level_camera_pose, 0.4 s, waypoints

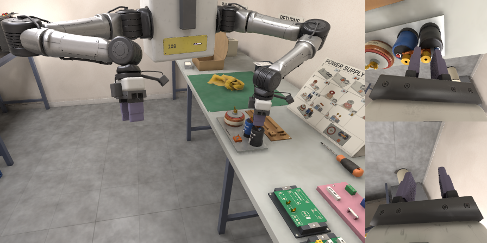R -139 319 552, 7 91 -40, 56 -37 -74, 46. L 297 466 774, 0 100 0, -20 0 -98, 23. Base. Camera 1429, 0 52 85, 100 0 0
R465580388507591460556463426046 L574617443500600500480500402023 B500500500

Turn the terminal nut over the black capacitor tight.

L575617443500600500480500402000
